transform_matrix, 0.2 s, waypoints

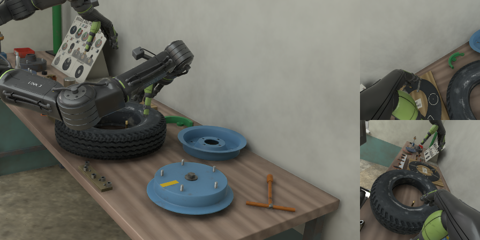R 405 -426 185, -20 18 -96, 43 90 8, 96, tips 15 -12 123, 21 106 124, 4 106 125, -13 107 122, -28 104 102. L 499 -71 283, 0 0 -100, -100 0 0, 96, tips 15 12 123, 21 -106 124, 4 -106 125, -13 -107 122, -28 -104 102. Base. Camera -386 -1405 607, 65 67 -34, 73 -68 7
right matrix: -0.880 0.431 -0.199 0.405 0.399 0.898 0.184 -0.426 0.258 0.082 -0.963 0.185; gripper: 0.096; thumb: 0.015 -0.012 0.123; index: 0.021 0.106 0.124; middle: 0.004 0.106 0.125; ring: -0.013 0.107 0.122; little: -0.028 0.104 0.102
left matrix: 0.001 -1.000 -0.003 0.499 -1.000 -0.001 0.002 -0.071 -0.002 0.003 -1.000 0.283; gripper: 0.096; thumb: 0.015 0.012 0.123; index: 0.021 -0.106 0.124; middle: 0.004 -0.106 0.125; ring: -0.013 -0.107 0.122; little: -0.028 -0.104 0.102
base: 0.000 0.000 0.000

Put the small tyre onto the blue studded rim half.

right matrix: -0.963 0.197 -0.183 0.430 0.171 0.974 0.150 -0.405 0.208 0.113 -0.972 0.164
left matrix: 0.001 -1.000 -0.001 0.499 -1.000 -0.001 0.001 -0.071 -0.001 0.001 -1.000 0.283
